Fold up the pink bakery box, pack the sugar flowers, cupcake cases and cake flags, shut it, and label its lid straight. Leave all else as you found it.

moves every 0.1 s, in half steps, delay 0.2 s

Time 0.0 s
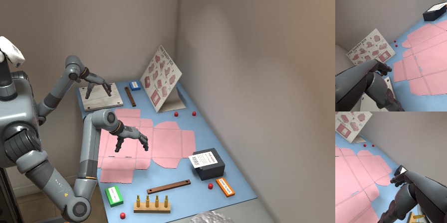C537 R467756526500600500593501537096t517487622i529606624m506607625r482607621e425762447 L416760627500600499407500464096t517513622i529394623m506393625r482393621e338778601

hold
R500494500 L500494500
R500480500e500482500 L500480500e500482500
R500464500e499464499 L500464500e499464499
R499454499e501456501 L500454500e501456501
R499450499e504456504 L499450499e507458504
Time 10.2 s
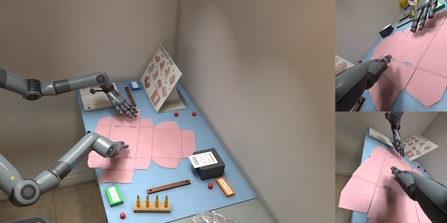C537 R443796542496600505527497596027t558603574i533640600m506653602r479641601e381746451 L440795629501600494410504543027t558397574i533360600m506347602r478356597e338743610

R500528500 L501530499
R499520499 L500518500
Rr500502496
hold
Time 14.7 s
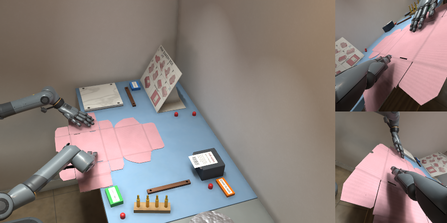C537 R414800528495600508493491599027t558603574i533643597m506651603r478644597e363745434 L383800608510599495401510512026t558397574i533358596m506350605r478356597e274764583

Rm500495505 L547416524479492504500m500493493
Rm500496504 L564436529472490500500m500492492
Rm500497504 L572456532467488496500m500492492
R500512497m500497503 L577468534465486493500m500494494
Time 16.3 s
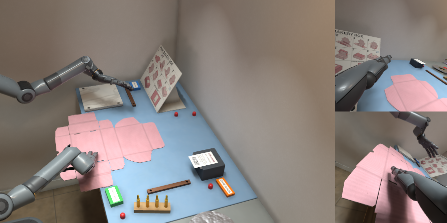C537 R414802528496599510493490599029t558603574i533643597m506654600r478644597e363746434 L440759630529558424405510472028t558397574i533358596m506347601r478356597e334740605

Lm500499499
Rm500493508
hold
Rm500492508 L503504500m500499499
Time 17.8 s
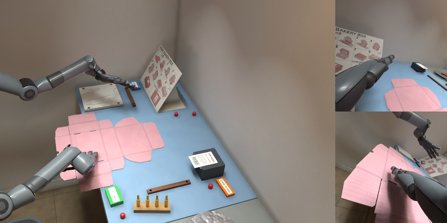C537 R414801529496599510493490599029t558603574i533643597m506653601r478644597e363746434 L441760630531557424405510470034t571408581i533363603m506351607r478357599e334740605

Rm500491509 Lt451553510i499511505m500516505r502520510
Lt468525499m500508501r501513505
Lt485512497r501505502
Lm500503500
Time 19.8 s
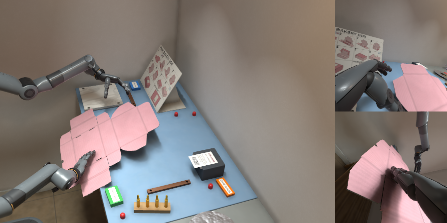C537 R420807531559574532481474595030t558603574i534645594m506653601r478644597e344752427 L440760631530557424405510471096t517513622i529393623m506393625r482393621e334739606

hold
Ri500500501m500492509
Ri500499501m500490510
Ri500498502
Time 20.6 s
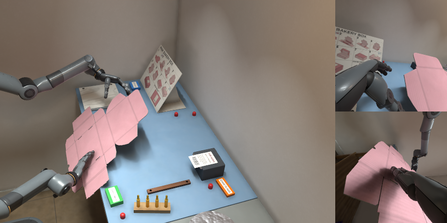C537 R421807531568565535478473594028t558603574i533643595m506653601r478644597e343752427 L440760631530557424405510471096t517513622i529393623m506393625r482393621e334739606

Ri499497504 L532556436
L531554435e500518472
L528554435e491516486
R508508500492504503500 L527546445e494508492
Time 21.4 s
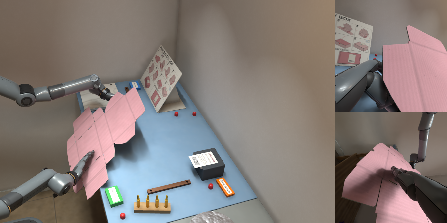C537 R421807531565568534479473594028t558603574i533642598m506653601r478644597e344752427 L449777609530557423405510471096t517513622i529393623m506393625r482393621e334744598

R521494504485506530500 L516504507
R523496503485508530500i500501499e524506527 L517504506
R523498503483508531500i500501498m500489511e526506528 L518506504
R521504501483508531500i500501498m500488512 L518508504t499499500
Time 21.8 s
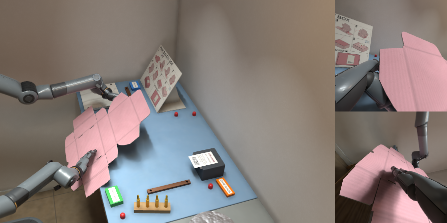C537 R421805531550582529482477596028t558603574i533641599m506653601r478644597e350749428 L452776610530557423405510471096t517513622i529393623m506393625r482393621e337740599

R518506501482506530500i500501499 L517512506
R518506501480508531500 L514512503
R514510500480508531500 L510514501t501503499i500501500
R511512497480508531500m500487513 L506518500t502504499
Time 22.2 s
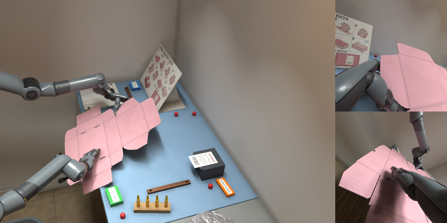C537 R422803532530593523486481597029t558603574i533643596m506654600r478645596e359747432 L455777611530557423405511471096t516510622i529393623m506393625r482393621e343733601

R508514497479508533500 L504520499t502505499
R508516497478508531500m500487514 L504520496t503506498
R507518496478508531500r500498503 L503520494t503507498
R506520497475508531500m500486514 L499516493t504508497
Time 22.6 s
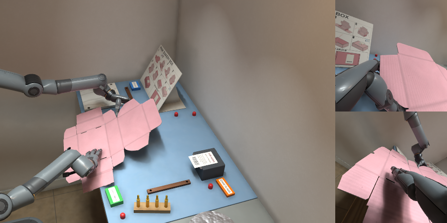C537 R422802532513597518488483598029t558603574i533643596m506654600r478646595e363746435 L456780611530557423405511471096t515509623i529394623m506393625r482393621e344731601

R506522497476508527500m500486514r500496505 L487498487500502500500
R504522499478508523500r500497504 L476480479499506501500t505508497
R503522497479508516500m500486514 L466474472499510501500t506508498
R504524496479508510500m500485514 L462476465499516501500
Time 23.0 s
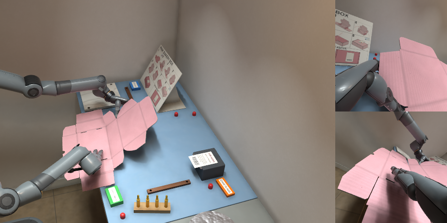C537 R421802531495599514490486598029t558603574i533643596m506654600r478646595e368745439 L454781610530557423405511472096t515511622i529394623m506393625r482393621e342735600

L457486463500516503500t508510497
R506524497 L453494468500512503500t508510497e445542502
Rm500484515r501496504 L448506476e438542503
L446514481t503506498
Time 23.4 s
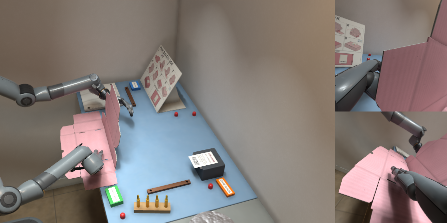C537 R420802531490599512491487599029t558603574i533643596m506654600r478646595e369744441 L445775604522557421402512481096t517513622i529394623m506393625r482393621e333745598

Rm500484516 L449524483t502505498
Rr501495505 L456532485t500505498
L473526490t499505498
Rm500483516 L496510499t498504498
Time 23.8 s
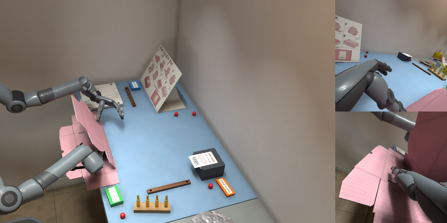C537 R421802531490599511492488599029t558603574i533643596m506654600r478645596e369744441 L433777600520557421402512484096t521515621i529394623m506393625r482393621e320754596

Rm500484516 L528494508t497505498
Rm500483516r501494506 L560476519t496505498
Rr501494506 L579476531500498500500t496502499
Rm500484515r501494506 L585496533500492500500t496500500
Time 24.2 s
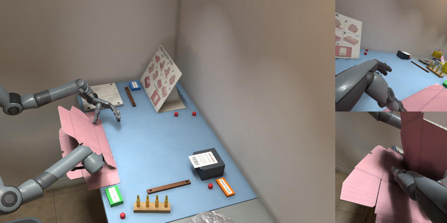C537 R421802531490599511492488599029t558603574i533643596m506654601r478645596e369744441 L433778599519557420402511484096t520517621i529394623m506393625r482393621e322752597

Rm500484515r501494507 L579516539500484500500t497499500
Rm500484515 L570528546500480500500t498498501
L539512558500484500500t500497501
Rr501495505 L507486566501490501500t501497501
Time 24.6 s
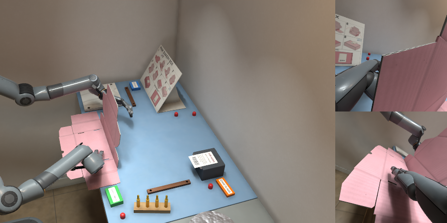C537 R421802532490599512492488599029t558603574i533643596m506653601r478644597e369744441 L447776605523557421403511479096t516517620i529394623m506393625r482393621e334743600

L488468575
Rm500484514r501496505 L482462575500498500500t501498501
L481460576
L482464572
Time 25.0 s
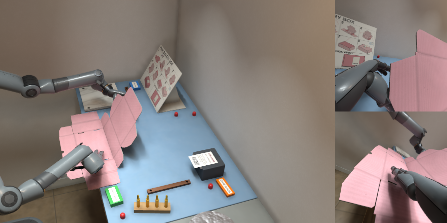C537 R421802531490599512492488599029t558603574i533643596m506653601r478644597e369744441 L450774619529557423405510471096t516514621i529394623m506393625r482393621e339735605

Rr501496504 L490478547
Rr501495505 L500494517
hold
Rr501496504
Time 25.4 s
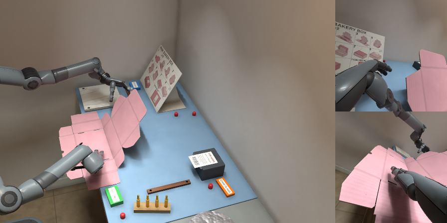C537 R421802532490599511492488599028t558603574i533643596m506653601r478644598e369744441 L446766633530557423405511471096t517513622i529394623m506393625r482393621e339728612

hold
Rm500484515
L507506501
hold
L507506501
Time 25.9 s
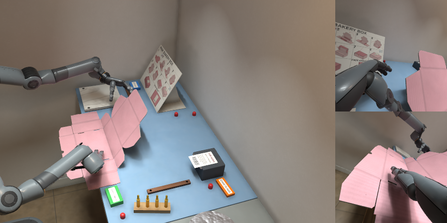C537 R421802532490599511492488599028t558603574i533643596m506653601r478644597e369744441 L446766633530557423405511471096t517513622i529394623m506393625r482393621e339728612

hold
hold
L482494502506502500500t500498501i500502501m500501500r500502500
L456484499513504499500m500502500r500503500
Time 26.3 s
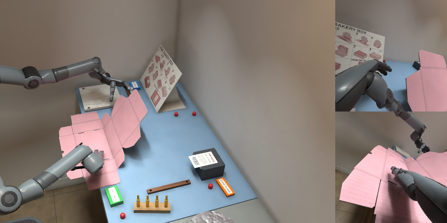C537 R421802531490599511492488599029t558603574i533643596m506653601r478644597e369744441 L446766633530557423405511471096t517513622i529394623m506393625r482393621e339727612

L442482496516504498500i500504502r500502500
L436482490517506497500t500497501m500504500r500504500
L432488483521506496500t500495501i500504501m500501500r500502500
L432492478523504497500t500495501i500504500m500505500r500505500
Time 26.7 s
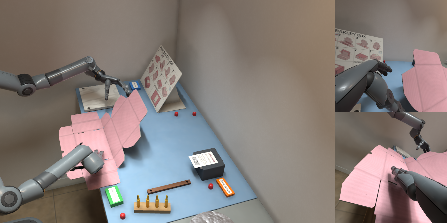C537 R421802531490599511492488599029t558603574i533643596m506653601r478644597e369744441 L438763633529563428405514474096t517511623i529396624m506395625r482395621e328740612

Rr501496505 L433494476523504497500i500501500m500501500r500505500
Rm500483516 L433498476523506494500t500488502i500504501m500504500r501506500
L435500478523506494500t500497500i500502500m500503500r500503500
L433500474523504494500t500497500i500503500m500505500r500505500
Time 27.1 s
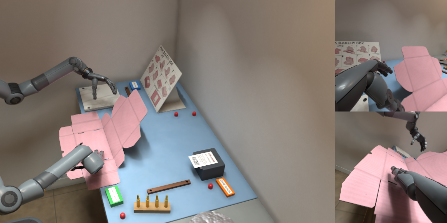C537 R421802531490599511492488599029t558603574i533643596m506653601r478644597e369744441 L420760628530574440405522480089t517505624i528400625m506398625r483401621e307753608

R504522493r501497504 L432502466524504493500t500501499i500501499m500505500r500505500
R504498493 L433510451524506487500t500499499i500502499m500505500
R504466496r501497503 L436520434525508480500t500497500i500503500m500505500
R504448521484500499500m500485513 L442528420524508476500t500498500i500504500m500504500
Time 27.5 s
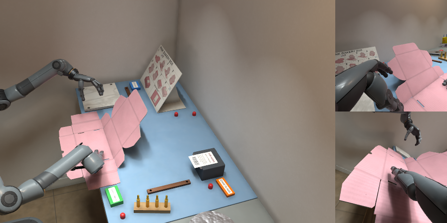C537 R421802531490599511492488599029t558603574i533643596m506653601r478644597e369744441 L406760623533581452406530487081t517501624i528404625m506403625r483406621e294758604

R502446552487496493500m500489508r500503496 L446532413521508473500t500491501i500505501m500503500
R499446575491494492500m500504497r500504496 L447534408520508472500t500501500i500500499m500501500
R500448579494494492500m500512490 L449536413520506472500t500498500i500501500m500501500e403488424
R503450579496494490500m500513489r500503496 L450536414520506472500t500491500i500505500m500504500e398472450
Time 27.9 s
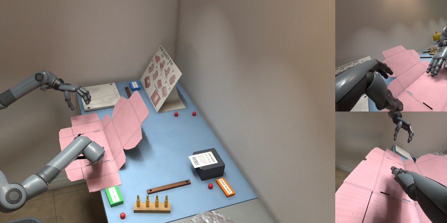C537 R422791538492600503491496599020t558603574i533643596m506635617r479640602e375741446 L391766605548581466414551500070t517495624i528409625m506408625r483408621e268763584

R503454574496494490500m500509492r500502497 L451536410520508472500t500502499i500501500m500500499
R503468548499496493500m500507493r500502497 L451536410520508472500i500499500m500499500
R500488520m500504495r500501499 L451536413518508473500
L466524441513506482500t500503500
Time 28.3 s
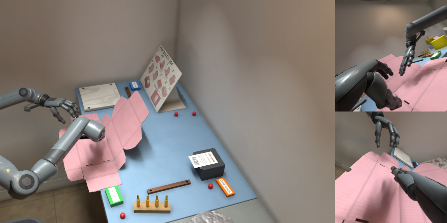C537 R422782553498600500486500599027t558603574i533643596m506649606r478643598e381738456 L382772588562574475425566510063t517491624i527412625m506411624r483408621e252758575

R500500497m500500499
Rm500499500 L501502499
Rm500499500
Rm500504495
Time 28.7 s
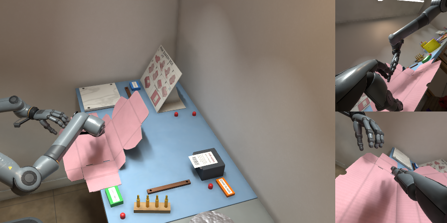C537 R422780555500600500486500599027t558603574i533643596m506650605r478645597e382737457 L375776576572567479436574519073t517498624i528409625m506408625r483408621e241751572

Rm500505494
L499500499
L496498499
Rm500499500 L494496497
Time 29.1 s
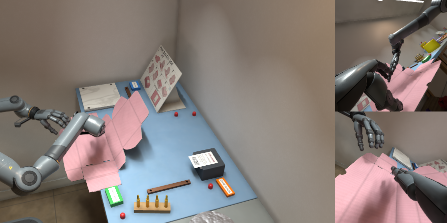C537 R423780555500600500486500599027t558603574i533643596m506649606r478644597e382737457 L375776576571567479436574519073t517498624i528409625m506408625r483408621e241752573

R499500499m500503496
hold
hold
hold
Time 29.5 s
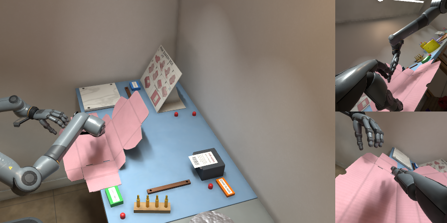C537 R422780555500600500486500599026t558603574i533643596m506648607r478644597e381737457 L374776576571567479436574519073t517498624i528409625m506408625r483408621e240751572

Rt504497501i500498503
Rt520478513i499489511m500497502r500497503
R500500500t521449532i497478520m500483512r501489511
Rt497422545i496470522m500468517r502480516
